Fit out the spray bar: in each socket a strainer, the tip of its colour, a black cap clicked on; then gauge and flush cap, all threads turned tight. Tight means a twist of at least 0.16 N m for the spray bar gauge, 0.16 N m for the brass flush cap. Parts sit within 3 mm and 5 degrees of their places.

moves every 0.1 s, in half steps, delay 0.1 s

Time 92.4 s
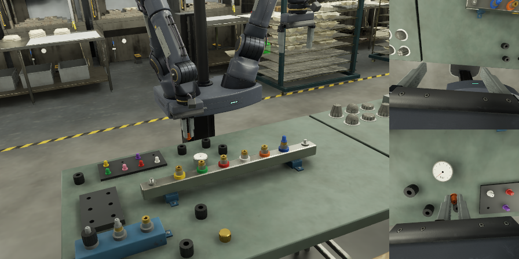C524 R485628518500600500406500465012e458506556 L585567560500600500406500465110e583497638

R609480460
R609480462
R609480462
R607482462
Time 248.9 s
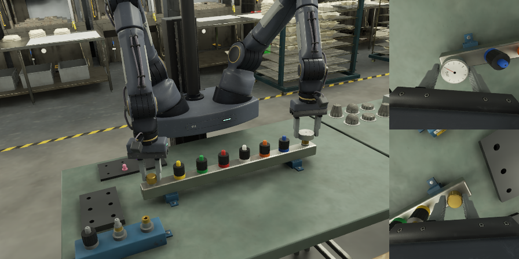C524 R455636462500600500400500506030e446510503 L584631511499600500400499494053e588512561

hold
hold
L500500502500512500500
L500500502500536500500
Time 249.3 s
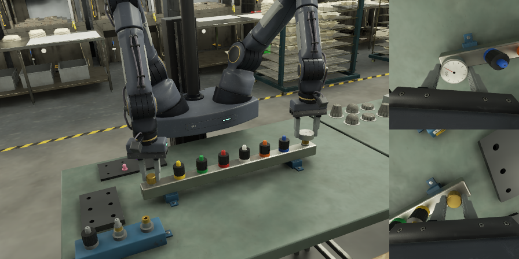C524 R455636462500600500400500506029e446510503 L584631511499600500400499494053e588512561

L500500502500564500500
L500500502500588500500
R503500503500514500500 L500500502498604500500
R503500503500538500500 L500500502498608500500
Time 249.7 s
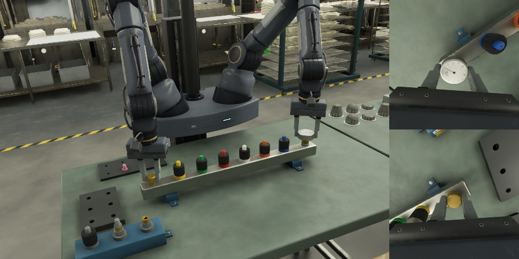C524 R455636462500600500400500507029e446510503 L584631511500600500409499542053e591513562

R503500503500566500500 L500500502498608500500
R503500503500592500500 L500500502498608500500
R503500503498608500500 L499500504498608500500
R503500503498614500500 L497500503498608500500
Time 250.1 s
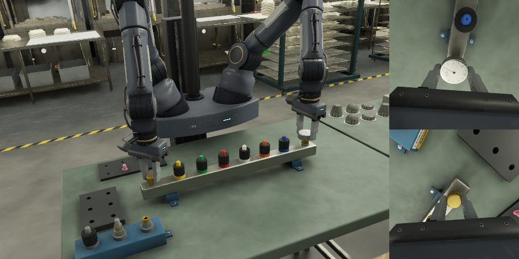C524 R455636462500600500416500554029e450510503 L584631510500600500464499593053e595516564

R503500503500614500500 L497500503498608502500e528520514
R503500503500614500500 L497500503498608502500
R503500503498614500500 L497500503498596502500
R503500503498614500500 L499500506498578502500
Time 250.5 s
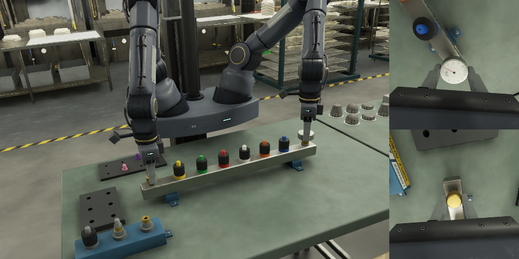C524 R455636462500600500480500598029e459511504 L584631510500600501538499593053e600520566

R503500503498616500500 L499500506498560502500
R503500503498614500500 L499500506498544502500
R503500503498604500500 L499500506500530502500
R503500503498584500500
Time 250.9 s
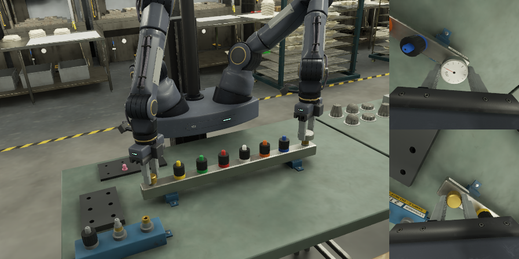C524 R455636462500600500548500588029e469512504 L584631510500600500568500573053e602522567

R503498503500566500500
R503498503500548500500
R503498505500534500500
hold
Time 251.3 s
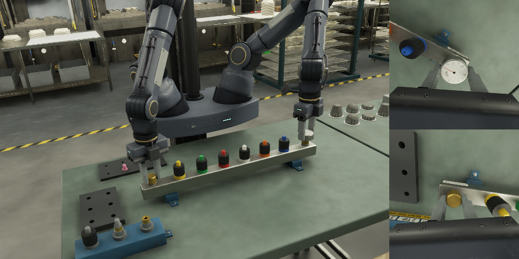C524 R455636462500600500584500554029e475515505 L584631510500600500573499569053e603522567

hold
hold
R500498502500500500500 L500498502500500500500
hold
hold
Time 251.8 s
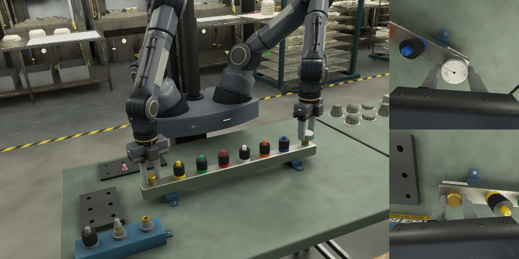C524 R455636462500600500586501551029e476515505 L584631510500600500573499569053e603522567

hold
L500498502
hold
hold
hold
R500498502500500500513 L500498502500500500515
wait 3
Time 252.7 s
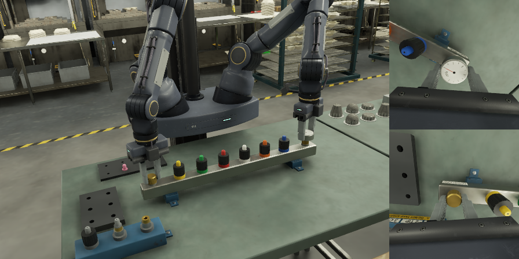C524 R455636462500600500586500551037e476515505 L584631510500600500573499569059e603522567

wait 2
R498496502 L498496502
R499482504500502500500 L497484503500500502500
R501462506500500498500 L498466508500498502500
R500436510500486500500 L498444510498486502500
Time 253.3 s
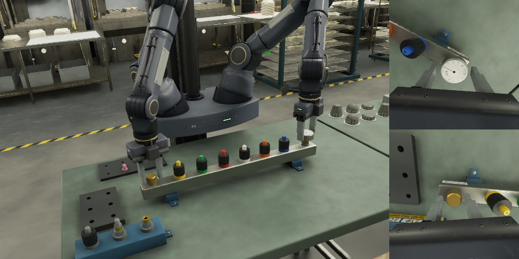C524 R455635462500600500586501551042e476514506 L584630510500600500573500569068e602522568

R494418517500464500500 L493426515498468500500
R486414536500430500500 L486424536500432500500
R478418555500404500500 L478430555502404500500
R473432566500398500500 L473444566502396500500
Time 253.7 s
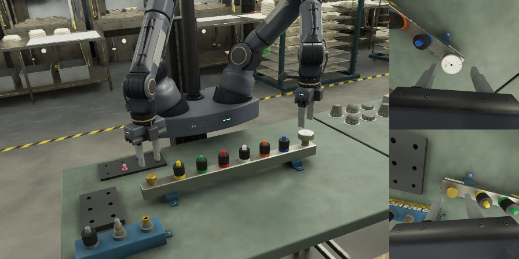C524 R455620465500600500571500571042e471505517 L583617514499600499554501584068e596513577

R473452566502412500500 L474460562502410500500
R477466558502430500500 L480474555500428500500
R483476548502452500500 L484482544500448500500
R488484534500472500500 L489488532502470500500
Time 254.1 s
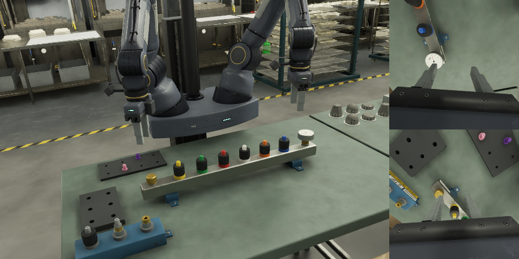C524 R450609477500600500520500598042e453495534 L579609525500600500498500600068e583502589

R491490525500484500500 L491492523502482500500
hold
R497498505502498502500
hold
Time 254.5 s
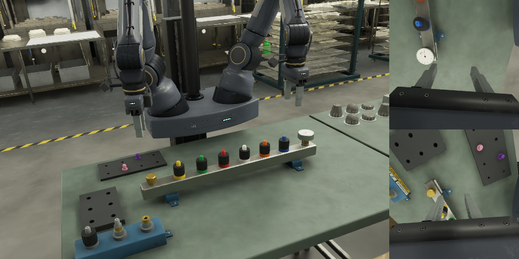C524 R448607483500600500500500600042e446493539 L576607531500600500477500597068e578500593

R500498502500500500500
hold
hold
R500500502
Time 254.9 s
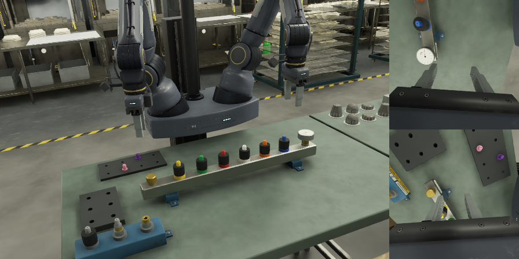C524 R448607483500600500500500600042e446493539 L577607531500600500477500597068e579500593

hold
hold
hold
hold
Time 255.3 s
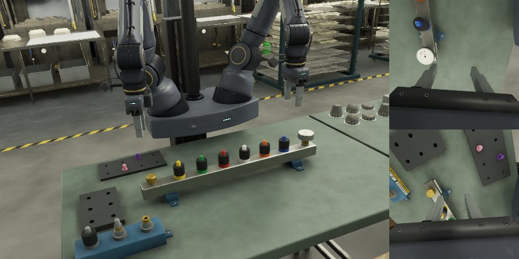C524 R448607483500600500500500600042e446493539 L577607531500600500477500597068e579500593

hold
hold
hold
hold
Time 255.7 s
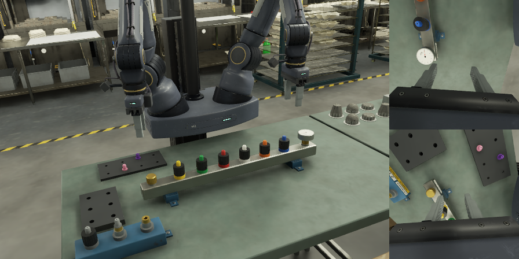C524 R448607483500600500500500600042e446493539 L577607531500600500477500597068e579500593

hold
hold
hold
hold
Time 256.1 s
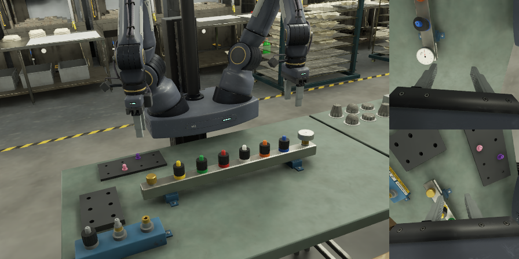C524 R448607483500600500500500600042e446493539 L577607531500600500477500597068e579500593

done
